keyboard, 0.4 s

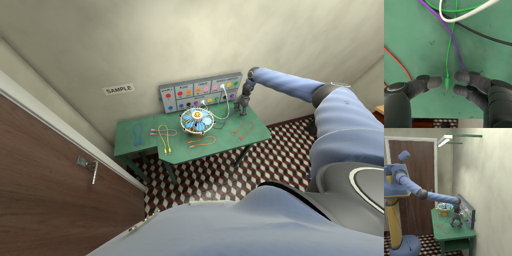R 412 818 790, 5 100 1, -23 0 97, 22, tips 0 -23 159, 15 22 160, -15 21 160. Base. Head -12 53. Camera 850, 0 80 60, 100 0 0

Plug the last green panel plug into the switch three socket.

> d2 f13 x1
